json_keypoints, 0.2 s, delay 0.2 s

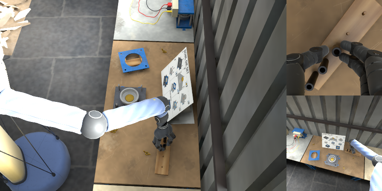R 897 -567 59, 2 -25 -97, -100 -9 0, 23, tips 0 -23 177, 15 22 178, -15 22 178. Base. Camera 500 -1226 1811, 20 50 -84, 93 -38 -1
{"arm": {"points": [894.4, -537.1, 175.6, 918.6, -564.7, 59.3, 875.7, -568.6, 59.4], "thumb": [0.0, -23.3, 176.7], "index": [15.2, 22.2, 178.2], "middle": [-15.2, 22.3, 178.0]}, "base": [0.0, 0.0, 0.000]}

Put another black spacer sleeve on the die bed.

{"arm": {"points": [894.4, -537.1, 175.8, 911.7, -565.3, 59.5, 882.5, -568.0, 59.6], "thumb": [0.0, -15.6, 176.7], "index": [15.2, 14.7, 178.2], "middle": [-15.2, 15.0, 178.0]}}
